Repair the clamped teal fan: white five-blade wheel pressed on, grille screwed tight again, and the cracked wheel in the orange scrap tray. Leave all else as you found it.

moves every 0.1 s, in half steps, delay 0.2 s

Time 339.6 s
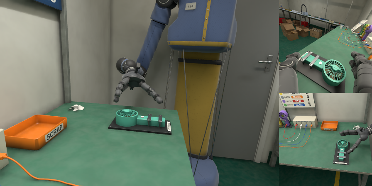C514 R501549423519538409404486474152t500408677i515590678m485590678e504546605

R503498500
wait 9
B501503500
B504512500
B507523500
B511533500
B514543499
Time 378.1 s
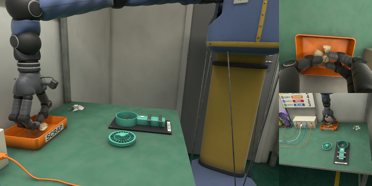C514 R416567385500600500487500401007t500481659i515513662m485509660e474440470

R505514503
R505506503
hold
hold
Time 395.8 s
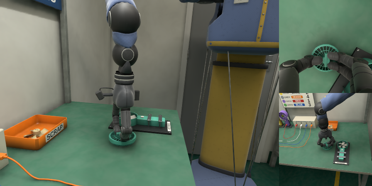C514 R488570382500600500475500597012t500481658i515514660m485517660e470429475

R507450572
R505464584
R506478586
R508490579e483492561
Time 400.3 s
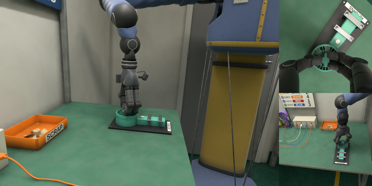C514 R490563417500600500535500406012t500481658i515513660m485517660e460438513

R507498502t500498500i500501500m500501500
Rt500497500i500503500m500503500
Rt500496500i500505500m500504500
Rt500496500i500509500m500505500
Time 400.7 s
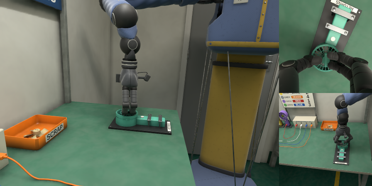C514 R491563417500600500516500401014t500479658i515514660m485518660e460438513

Ri500510500m500505500
R503498500500502500500i500509500m500505500
Ri500506501
Rt500500501m500503501
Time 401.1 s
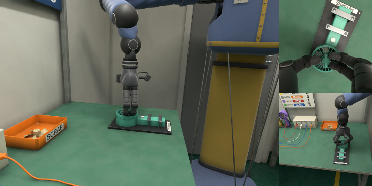C514 R491563418500600500516500401024t500475658i515521659m485522660e460439513

Rt500501501i500500501m500500501
Rt500504500m500499500
R503496500t500507498i500496499m500496499
R503494500t500510496i500493497m500493497
R500488500500490500500m500493497
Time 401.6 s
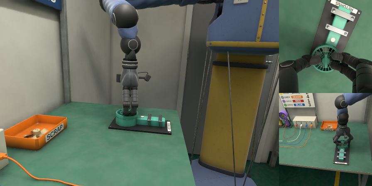C514 R491563418500600500516500401026t500476658i515525660m485525660e460439513

R500480500500474500500t500495501i500501501m500501501
R500480497501450502500t500494502m500503502
R502486499501424502500t500493502e498484494
R500492500500412500500t500498501i500501501e498480494
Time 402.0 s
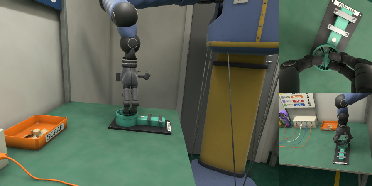C514 R491561418500600500524500403016t500481657i515519658m485520658e459438513

R501494502500408500500
R503496500500406500500
R503498500501406502500
R503498500501406502500e499488493
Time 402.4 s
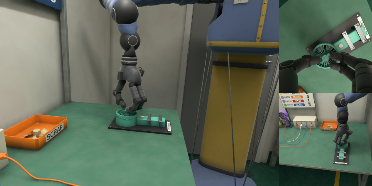C514 R491560417500600500577500436025t500475659i515523660m485523660e459434512

R503496500501408502500
R502494499500406500500
R503498500502406499500
R501498502500408500500e499484493
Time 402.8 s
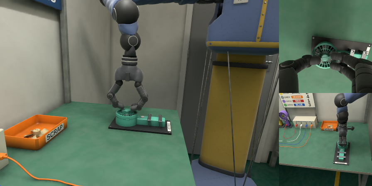C514 R490560417500600500600500502024t500476659i515522660m485523660e459431511

R503496500501408502500
R504494499501406502500
R504496499500406500500
R504498502500408500500e501490494
